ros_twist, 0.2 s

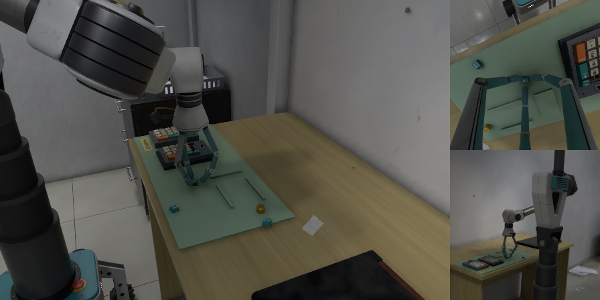R 439 -187 25, 0 -1 -100, 79 61 0, 26, tips 0 -20 199, 17 10 200, -17 10 200. Base. Camera 222 -960 528, 32 82 -47, 93 -37 -2

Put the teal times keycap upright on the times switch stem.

twist: {linear: {x: 0.000, y: -0.001, z: -0.010}, angular: {x: 0.00, y: 0.00, z: 0.00}}
gripper: {position: 0.023}
thumb: {thumb_x: 0.000, thumb_y: 0.009, thumb_z: -0.001}
index: {index_x: -0.013, index_y: -0.009, index_z: 0.000}
middle: {middle_x: 0.009, middle_y: -0.010, middle_z: 0.000}
cmd_vel: {linear: {x: 0.000, y: 0.000}, angular: {z: 0.00}}
